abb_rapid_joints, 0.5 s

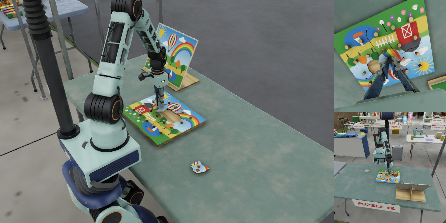R joints -33 35 -1 112 2 33 36, 418 239 83, 0 1 -100, 10 100 1, 12. Torso joints 329. Base. Camera -312 -888 1019, 46 66 -59, 81 -59 -3
MoveAbsJ [-32.5,35.3,-1.2,111.8,1.7,32.7,35.8], vmax, fine, tool0;
g_MoveTo 12.0;
Set_torso [329.5];
Set_base [0.0,0.0,0.0];

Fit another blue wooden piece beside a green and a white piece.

MoveAbsJ [-29.4,35.8,-9.5,113.8,10.5,30.9,52.6], vmax, fine, tool0;
g_MoveTo 0.0;
Set_base [0.0,0.1,0.0];
